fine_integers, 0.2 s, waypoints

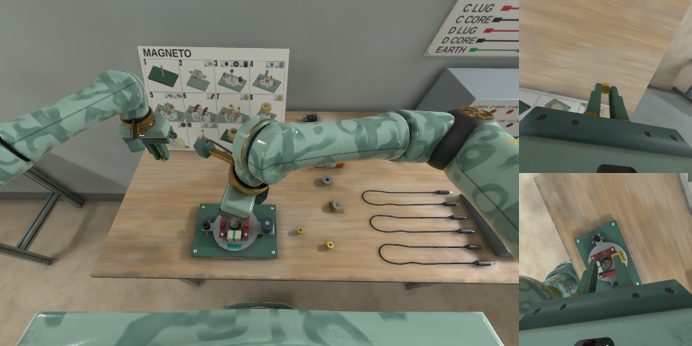R 338 67 136, 7 37 -93, 98 -20 0, 29. L 526 283 73, 1 0 -100, 1 100 0, 15. Base. Head 0 55. Camera 140 1 538, 57 0 -82, 0 -100 0
33818,6674,13611,-22234,-18053,-4296,2949,52645,28323,7334,181,31270,29,1479,0,0,0,5,9616

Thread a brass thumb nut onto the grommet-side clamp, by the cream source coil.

35328,3153,16087,-23928,-16627,-4004,3275,49105,25235,8580,196,31367,-5,0,-2,3,1,12,9609
